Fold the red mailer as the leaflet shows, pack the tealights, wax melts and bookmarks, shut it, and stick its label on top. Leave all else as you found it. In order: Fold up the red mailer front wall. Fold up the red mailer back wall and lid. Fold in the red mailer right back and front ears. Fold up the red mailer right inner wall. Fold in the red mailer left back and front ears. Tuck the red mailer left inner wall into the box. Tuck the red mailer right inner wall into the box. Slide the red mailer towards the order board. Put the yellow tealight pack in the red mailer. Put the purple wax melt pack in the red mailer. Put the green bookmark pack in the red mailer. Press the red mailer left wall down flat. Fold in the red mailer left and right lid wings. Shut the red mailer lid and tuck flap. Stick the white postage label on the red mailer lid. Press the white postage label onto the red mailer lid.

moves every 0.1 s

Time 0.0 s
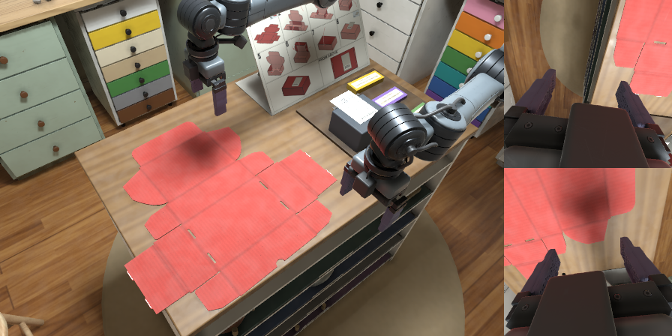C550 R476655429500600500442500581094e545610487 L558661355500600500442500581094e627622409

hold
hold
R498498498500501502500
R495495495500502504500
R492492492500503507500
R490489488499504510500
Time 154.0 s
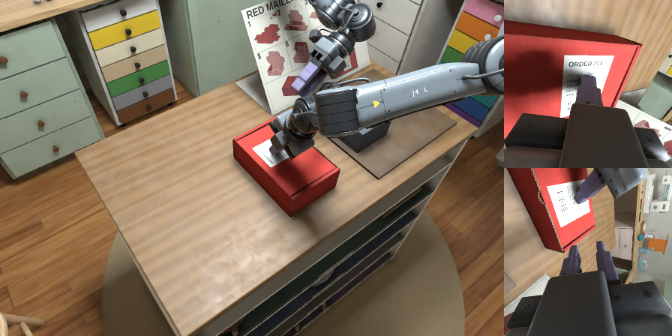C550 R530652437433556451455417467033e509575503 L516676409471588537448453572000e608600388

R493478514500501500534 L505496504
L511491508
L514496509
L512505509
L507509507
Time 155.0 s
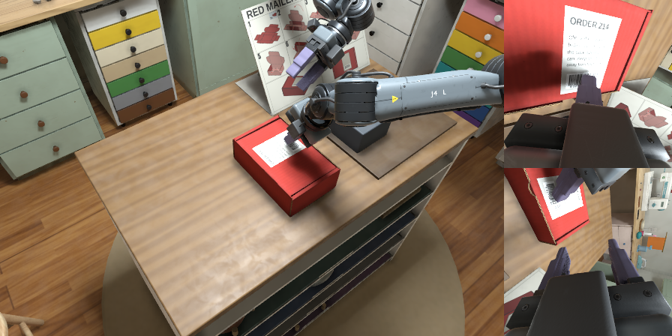C550 R529648439433556451455417467060e506569504 L526674416471588537448453572000e619606386

L507508506
L503503501500500500540
L503482497500500500540
L507462493500500500540e505486480
L515456486500500500540e512476467
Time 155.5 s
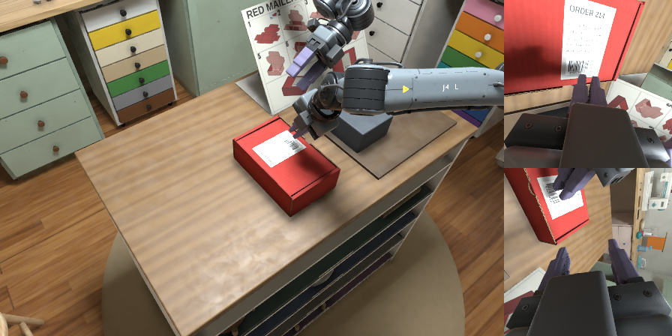C550 R528648440433556451455417467060e506569504 L529665415470588536448453572015e622605383

R500499500 L524459481500500500540e519470462
L529462479501500500538e524466461
L528466479e524465465
L518479487e515477479
L507493496500501499500
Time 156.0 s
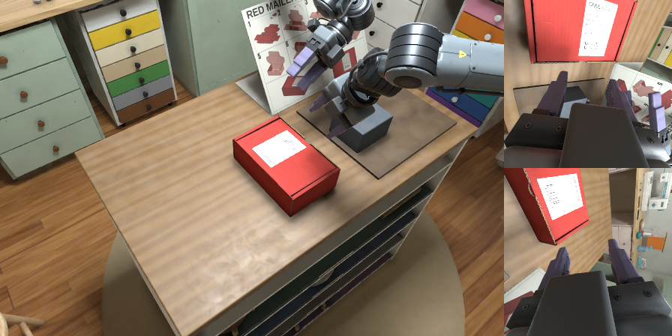C550 R529648439433556451455417467060e506569504 L542649406470588537448453571060e633589365

hold
hold
hold
hold
L499499500
hold
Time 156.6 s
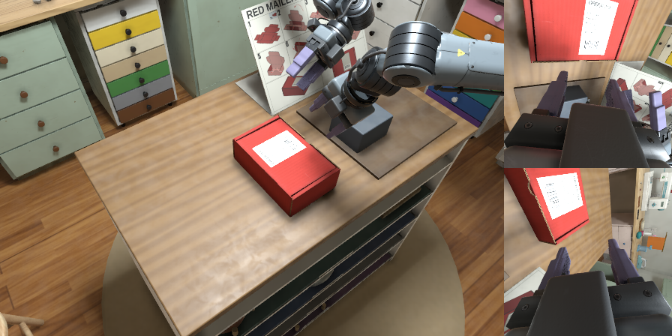C550 R528648440433556451455417467060e506569504 L541649406471588537448453572060e633589365

hold
hold
hold
hold
hold
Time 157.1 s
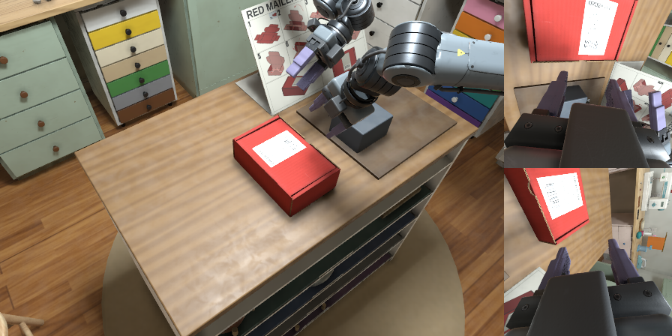C550 R529648440433556451455417467060e506569504 L541649406471588537448453572060e632589365

hold
hold
hold
hold
hold
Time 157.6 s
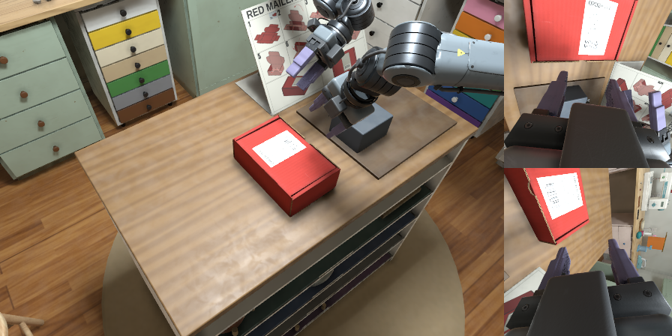C550 R529648440433556451455417467060e506569504 L541649406471588537448453572060e632589365

done
